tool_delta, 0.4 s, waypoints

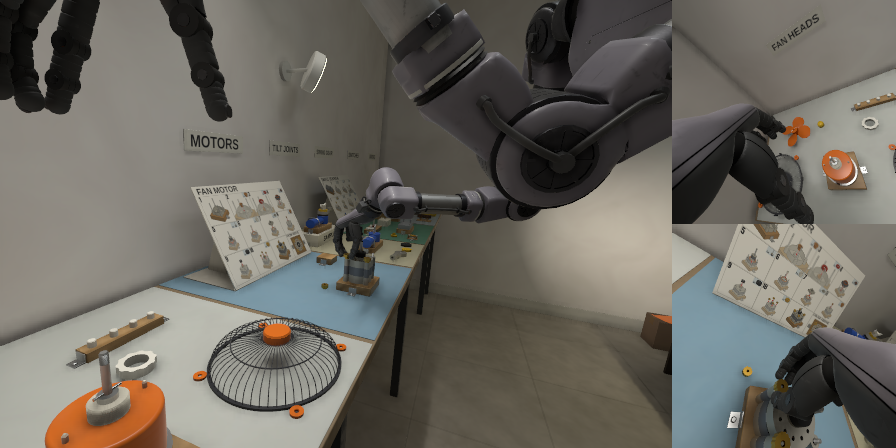R 44 255 854, 1 100 0, -72 0 69, 16, tips 14 31 124, 22 61 124, 5 62 125, -12 43 56, -28 40 52. L -144 -34 236, 0 100 0, 100 0 4, 96, tips 15 12 123, 26 -105 124, 5 -106 125, -16 -106 122, -40 -102 103. Base. Camera 360, 1 20 98, 100 -5 0

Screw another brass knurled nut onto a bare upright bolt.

R499499499500501399498t499502499i500500500m500500500r500500500l500500500 L500499500500500500500 B500500500
